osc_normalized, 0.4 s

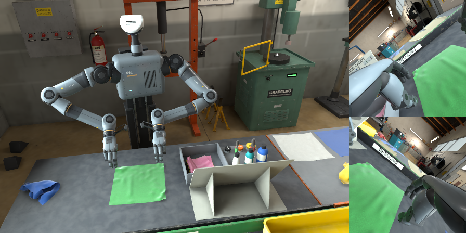R 445 -239 930, 27 -5 -96, 95 -17 27, 46, tips 17 15 124, 26 78 125, 6 78 125, -13 40 66. L 482 -12 932, 26 -4 -96, -95 17 -26, 46, tips 17 -15 124, 26 -78 125, 6 -78 124, -13 -40 67. Base. Camera 1518 -219 1782, -83 24 -50, 30 95 -4

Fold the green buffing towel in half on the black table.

[0.100, -0.021, -0.121, 0.027, 0.152, -0.041, 0.04, 0.000, 0.000, 0.000, 0.000, 0.000, 0.000, 0.000, 0.000, 0.000, 0.000, 0.000, 0.000, 0.123, -0.030, -0.113, 0.021, 0.137, -0.027, 0.04, 0.000, 0.000, 0.000, 0.000, 0.000, 0.000, 0.000, 0.000, 0.000, 0.000, 0.000, 0.000, 0.000, 0.000, 0.000]
